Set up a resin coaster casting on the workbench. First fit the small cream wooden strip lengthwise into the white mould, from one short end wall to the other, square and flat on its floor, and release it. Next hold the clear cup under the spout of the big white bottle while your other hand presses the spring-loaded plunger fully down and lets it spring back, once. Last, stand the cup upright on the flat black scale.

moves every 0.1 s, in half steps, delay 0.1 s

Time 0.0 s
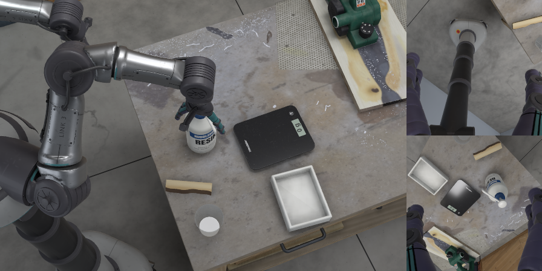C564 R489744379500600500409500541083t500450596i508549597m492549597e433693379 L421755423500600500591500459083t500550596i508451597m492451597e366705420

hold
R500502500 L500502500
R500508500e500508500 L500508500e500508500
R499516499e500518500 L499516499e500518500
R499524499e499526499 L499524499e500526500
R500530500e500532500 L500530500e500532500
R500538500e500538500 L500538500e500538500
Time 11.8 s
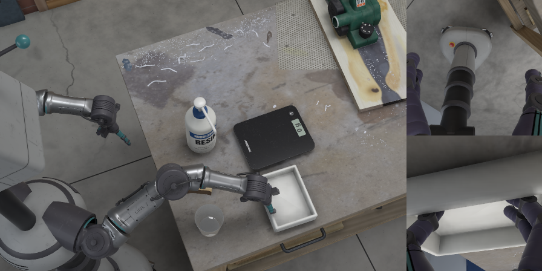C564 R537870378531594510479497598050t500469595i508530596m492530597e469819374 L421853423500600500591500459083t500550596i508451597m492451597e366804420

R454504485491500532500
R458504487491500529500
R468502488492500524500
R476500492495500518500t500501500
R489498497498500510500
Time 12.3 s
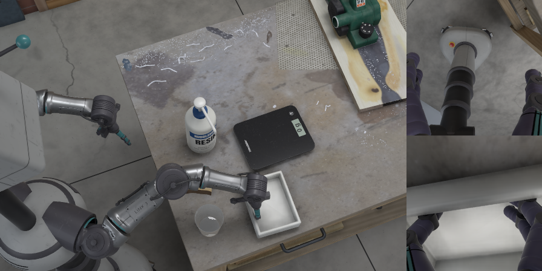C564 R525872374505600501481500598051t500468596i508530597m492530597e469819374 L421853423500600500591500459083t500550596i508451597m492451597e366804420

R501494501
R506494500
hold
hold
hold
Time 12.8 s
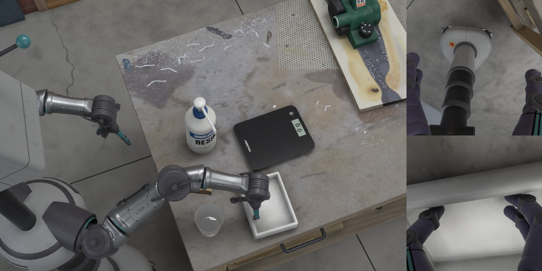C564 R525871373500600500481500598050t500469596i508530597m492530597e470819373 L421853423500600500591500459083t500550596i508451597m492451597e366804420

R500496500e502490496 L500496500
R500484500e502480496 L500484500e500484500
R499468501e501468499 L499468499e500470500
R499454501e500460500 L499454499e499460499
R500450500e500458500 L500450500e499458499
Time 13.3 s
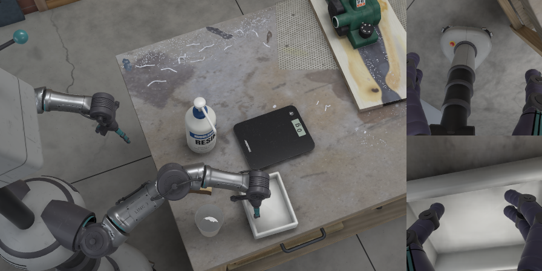C564 R525866373500600500481500598050t500469596i508530597m492530597e470815373 L421848423500600500591500459083t500550596i508451597m492451597e366801420

R499456499e501460499 L500456500e500460500
R499462499e501462499 L500462500e500462500
R500462500e501464499 L500462500e500462500
R500460500e501462499 L500460500e500462500
R500464500e500464500 L500464500e499462501
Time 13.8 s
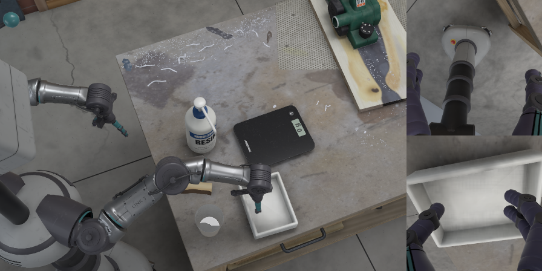C564 R525854373500600500481500598050t500469596i508530597m492530597e469804373 L421837423500600500591500459083t500550596i508451597m492451597e366790420

R500470500e501466501 L499472499e500464503
R500484500e501478501 L499484499e500476503
hold
hold
R499498499
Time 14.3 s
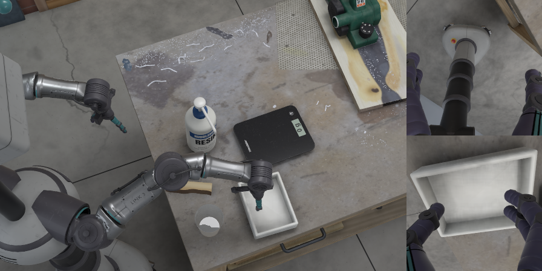C564 R525850373500600500481500598050t500469596i508530597m492530597e470797373 L421832423500600500591500459083t500550596i508451597m492451597e366783420

hold
R497496500
R481488503501502499500
R459476505503506494500
R435462505503510492500
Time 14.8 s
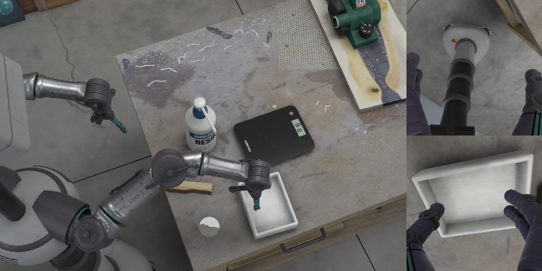C564 R522848374501600501482499598050t500469596i508530597m492530597e468796374 L421832422500600500591500459083t500550596i508451597m492451597e366783420

R417454507503514489500
R408452508505516488500
R402452508505518488500
R397456512503518489500
R396464516503518492500e383472519
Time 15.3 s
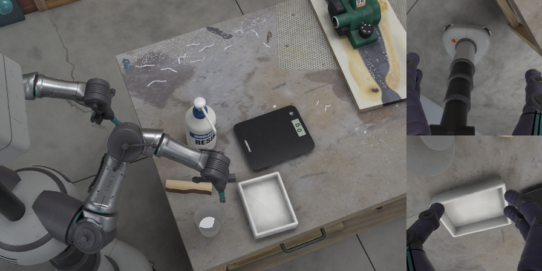C564 R499836376513599504495496600050t500469596i508530597m492530597e444781385 L421832423500600500591500459083t500550596i508451597m492451597e366783420

R401488525502518496500e395470497
R409518534497518503500e424450463 L500500500
R438552539492514510500e478462466
R474580543488506514500e533496495
R499594541486502518500e564526520
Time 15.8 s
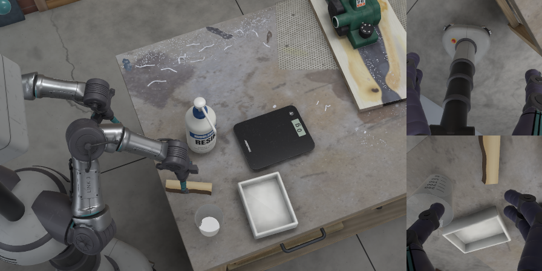C564 R477840384513599499510499600050t500469596i508530597m492530597e422771382 L421832422500600500591500459083t500550596i508451597m492451597e366783420

R511594536488500519500e569550532
R514582528489500515500e556558533
R513566521492498512500
R509538513495498507500
R504514504
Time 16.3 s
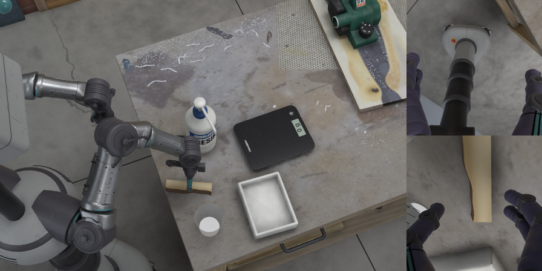C564 R480862391499599489508511599050t500469596i508530597m492530597e437783389 L421832423500600500591500459083t500550596i508451597m492451597e366782420

R500502500500500500500
hold
hold
R499518499
R497540497
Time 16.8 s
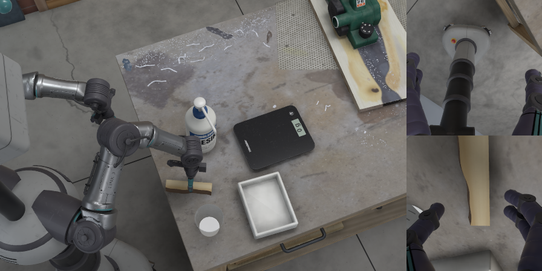C564 R480863392499599488508512599050t500469596i508530597m492530597e438785390 L421832423500600500591500459083t500550596i508451597m492451597e366782421

R499550499
R501548499
R499532499
R499512499
hold
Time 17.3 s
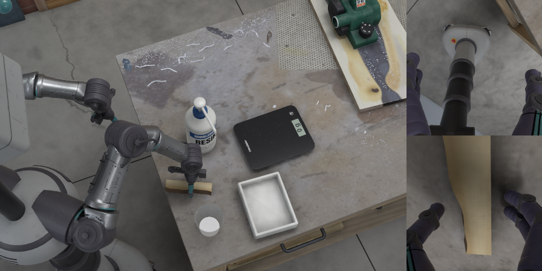C564 R480874391499599488508512599050t500469596i508530597m492530597e442791392 L421832423500600500591500459083t500550596i508451597m492451597e366782421

hold
Ri500499500m500499500
Rt500504500i500496500m500496500
Rt500507500i500492500m500492500
Rt500510500i500490500m500490500
Rt500510500i500488500m500488500
Rt500508500i500495500m500495500
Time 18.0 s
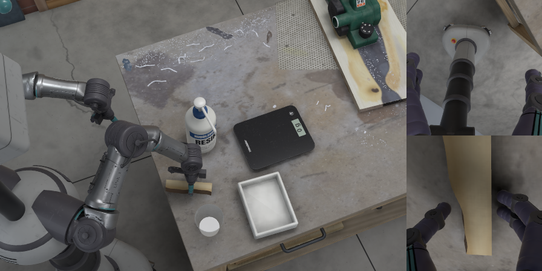C564 R480874391499599488508512599035t500476596i508522597m492523597e442791392 L421832423500600500591500459083t500550596i508451597m492451597e366782421

Ri500494500m500494500
Rt500504499i500497499m500497499
Rt500515495i500488496m500488496
Rt500524489i500481493m500481493
Rt500527486i500479491m500479491
Rt500527486i500478491m500478491
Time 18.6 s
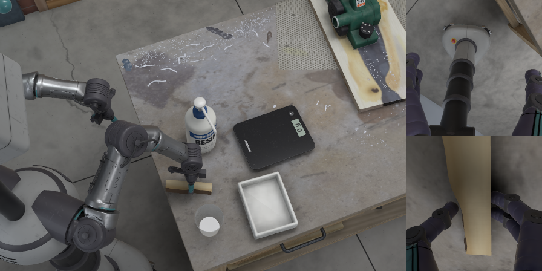C564 R480874391499599488508512599025t500481596i508517597m492517597e442791392 L421832423500600500591500459083t500550596i508451597m492451597e366782421

hold
hold
R500474500
R501448499500498500500
R509432498500488500500e488458484
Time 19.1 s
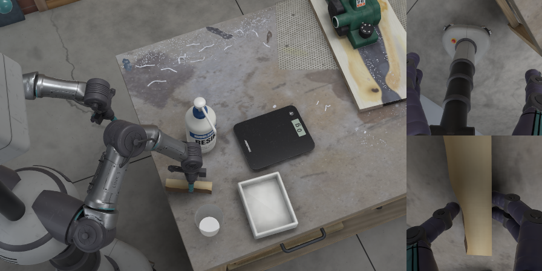C564 R480870391499599488508512599024t500482596i508517597m492517597e441790392 L421832423500600500591500459083t500550596i508451597m492451597e366782421

R519428494500478500500
R527436492500470500500
R532448487500466500500
R533458489499464501500
R533466489499464501500
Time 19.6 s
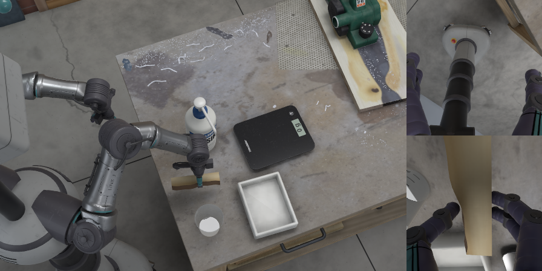C564 R486854389501599489484511598024t500482596i508517597m492517597e440780387 L421832423500600500591500459083t500550596i508451597m492451597e366782421

R534472490500462500500
R534476490501462499500e515496489
R533480489500464500500e512504495
R533484489499464499500e514506495
R534486490499464499500e517506495
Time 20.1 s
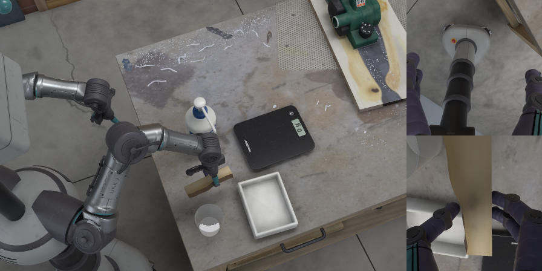C564 R495848387505599489452512587024t500482596i508517597m492517597e444779383 L421832423500600500591500459083t500550596i508451597m492451597e366783420

R534488490500464500500e520506495
R534492490500464500500e525506491
R534496490500464500500e523508490
R535498488500464500500e525510491
R536498489500464500500e526510490
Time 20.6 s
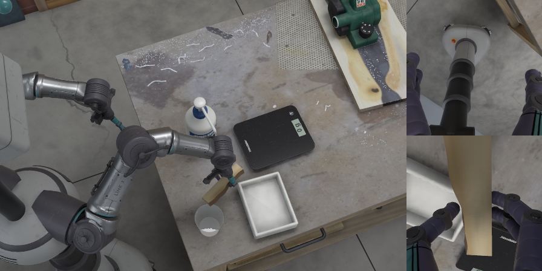C564 R505846385508599491426512566024t500482596i508517597m492517597e450780381 L421832423500600500591500459083t500550596i508451597m492451597e366783420

R534500490500462500500e527512489
R534504490500462500500e527516489
R534506490501464499500e529516487
R536508492501464499500e529518487
R537512491500464500500e532524487
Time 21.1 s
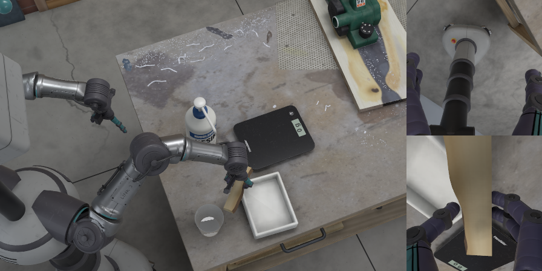C564 R515847382511599495408512537024t500482596i508517597m492517597e457784378 L421832423500600500591500459083t500550596i508451597m492451597e366783420

R537514491500464500500
R536516489500464500500
R536518489500464500500
R537520491500464500500e531540483
R537524493500464500500e531544480
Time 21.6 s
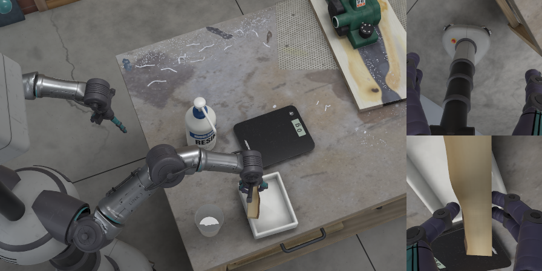C564 R525851380511599499401511504024t500482596i508517597m492517597e466791373 L421832423500600500591500459083t500550596i508451597m492451597e366782421

R536528492500464500500
R534530490501464499500
R526534493501474499500
R516536497500486500500
R507522499500494500500
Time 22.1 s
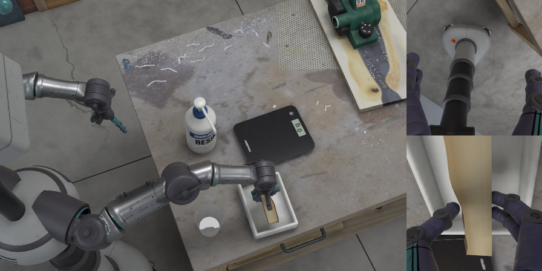C564 R533860378511599502404512475024t500482596i508517597m492517597e475803367 L421832423500600500591500459083t500550596i508451597m492451597e366782420

R501506499
hold
hold
R500510503500498500500
R498522504
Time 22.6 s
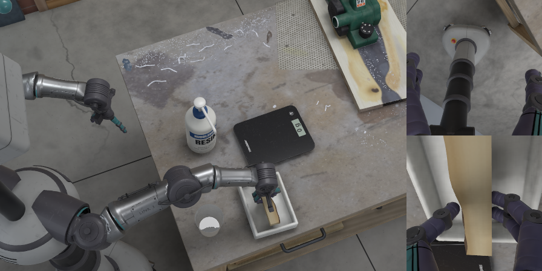C564 R534862378511599503404512473024t500482596i508517597m492517597e476806366 L421832423500600500591500459083t500550596i508451597m492451597e366782420

R500528503
R500530500
R499528499
R499522499
R500518500
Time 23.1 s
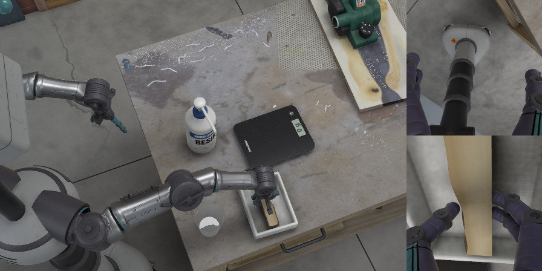C564 R534869379511599503405512473024t500482596i508517597m492517597e477812366 L421832423500600500591500459083t500550596i508451597m492451597e366782420

R500514500
hold
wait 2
R499500501
Rt500520492i500483494m500483494
Rt500507498i500494499m500494499
